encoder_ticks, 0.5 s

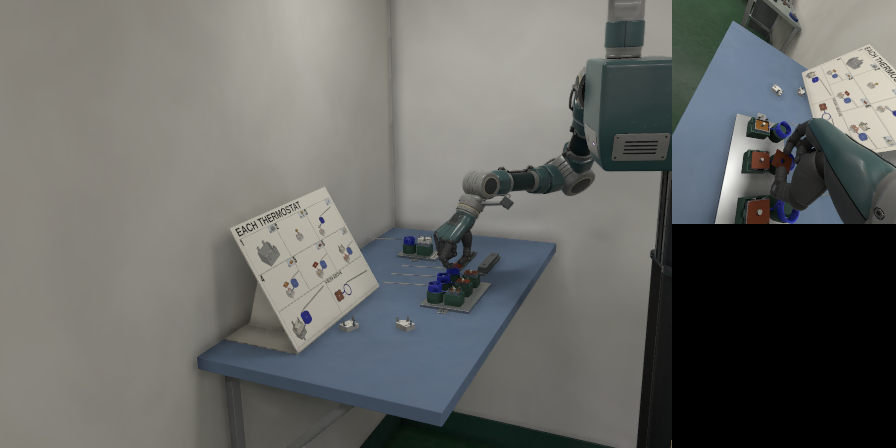R joints 1 44 -29 121 42 -58 -7, 393 -110 72, 1 -1 -100, 68 73 0, 10, tips 17 28 107, 18 63 108, 6 44 66, -10 42 59, -22 40 54. Torso joints 783. Base. Camera 365 1502 642, 19 -94 -27, -98 -19 -5
2060,2551,1716,3426,2521,1384,1971,10,17,28,107,18,63,108,6,44,66,-10,42,59,-22,40,54,783,0,0,2048

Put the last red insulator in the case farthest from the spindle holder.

2212,2468,1573,3316,2663,1342,1710,7,18,30,106,19,60,107,6,45,66,-10,41,60,-22,40,54,783,0,0,2048
